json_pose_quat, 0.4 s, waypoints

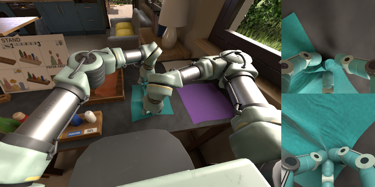R 376 -111 17, 22 2 -97, -97 7 -22, 1, tips 0 -9 145, 10 2 145, -6 3 144. L 590 -132 18, 24 4 -97, 97 -7 24, 24, tips 0 20 146, 18 -10 147, -17 -10 147. Base. Head -10 48. Camera 103 -15 471, 66 -12 -75, -17 -98 0
{"right": {"position": [0.376, -0.111, 0.017], "rotation": [0.088, -0.680, 0.724, -0.070], "gripper": 0.001, "thumb": [0.000, -0.009, 0.145], "index": [0.010, 0.002, 0.145], "middle": [-0.006, 0.003, 0.144]}, "left": {"position": [0.590, -0.132, 0.018], "rotation": [0.069, 0.725, 0.678, 0.102], "gripper": 0.024, "thumb": [0.000, 0.020, 0.146], "index": [0.018, -0.010, 0.147], "middle": [-0.017, -0.010, 0.147]}, "base": [0.000, 0.000, 0.000], "head": [-0.174, 0.839]}

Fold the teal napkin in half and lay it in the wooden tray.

{"right": {"position": [0.375, -0.111, 0.036], "rotation": [0.091, -0.680, 0.725, -0.067], "gripper": 0.000, "thumb": [0.000, 0.000, 0.141], "index": [-0.003, -0.002, 0.138], "middle": [0.003, -0.002, 0.138]}, "left": {"position": [0.590, -0.133, 0.016], "rotation": [0.073, 0.726, 0.677, 0.096], "gripper": 0.029, "thumb": [0.000, 0.020, 0.147], "index": [0.018, -0.011, 0.147], "middle": [-0.023, -0.015, 0.150]}, "head": [-0.176, 0.839]}
